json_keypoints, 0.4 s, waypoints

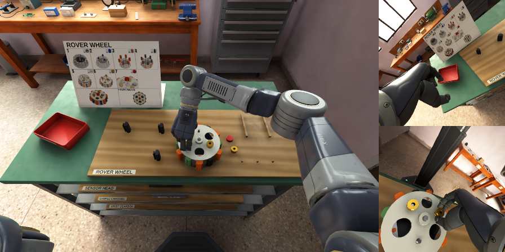R 452 4 95, 0 1 -100, -96 27 0, 18, tips 17 31 124, 23 65 125, 6 63 124, -10 42 56, -22 41 51. L 358 501 302, 0 0 -100, -100 0 0, 25, tips 15 -19 125, 15 -75 126, 6 -44 75, -10 -40 66, -21 -39 59. Base. Head 0 52. Camera 109 2 638, 61 0 -79, 0 -100 0
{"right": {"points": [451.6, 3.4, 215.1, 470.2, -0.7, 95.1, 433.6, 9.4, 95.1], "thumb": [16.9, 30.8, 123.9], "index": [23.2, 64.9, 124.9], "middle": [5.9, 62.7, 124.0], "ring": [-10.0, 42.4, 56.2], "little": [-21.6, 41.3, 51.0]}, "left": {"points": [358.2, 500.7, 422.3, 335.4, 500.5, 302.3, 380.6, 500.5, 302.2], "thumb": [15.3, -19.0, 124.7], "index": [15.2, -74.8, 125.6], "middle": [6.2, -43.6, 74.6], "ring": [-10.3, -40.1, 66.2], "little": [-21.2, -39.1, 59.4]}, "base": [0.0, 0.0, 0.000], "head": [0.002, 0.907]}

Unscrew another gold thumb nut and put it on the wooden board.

{"right": {"points": [449.7, 5.0, 215.2, 469.0, -5.3, 95.2, 430.0, 13.9, 95.1], "thumb": [16.7, 27.7, 124.1], "index": [23.4, 68.1, 125.2], "middle": [5.9, 66.6, 124.2], "ring": [-9.5, 41.2, 57.2], "little": [-21.2, 41.3, 51.0]}, "left": {"points": [358.1, 500.6, 422.7, 335.3, 500.5, 302.7, 380.6, 500.5, 302.7], "thumb": [15.2, -19.1, 124.7], "index": [15.1, -75.2, 125.7], "middle": [6.4, -43.6, 74.7], "ring": [-9.5, -40.2, 66.3], "little": [-21.4, -38.7, 60.1]}, "base": [0.1, 0.1, 0.000], "head": [0.018, 0.901]}
